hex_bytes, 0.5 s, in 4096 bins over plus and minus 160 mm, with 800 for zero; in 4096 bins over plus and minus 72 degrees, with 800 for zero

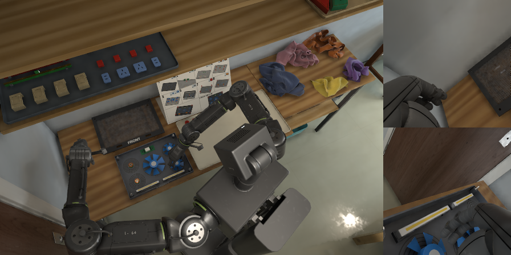R -21 1313 502, -2 100 -1, -70 -2 -71, 42, tips 13 12 105, 20 67 106, 6 67 105, -8 34 54, -18 32 49. L -387 1078 445, 0 100 0, 50 0 -87, 81, tips 13 10 103, 18 -89 104, 3 -90 105, -11 -90 102, -24 -88 86. Base. Camera 1362, 4 88 47, 100 -4 0

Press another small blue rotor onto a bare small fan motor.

7252B46B58097FF8E47AA8008008008008008008008008008017FC80F8008008008028027FE800800800000800800800800800800800800800800800800800800800800800800
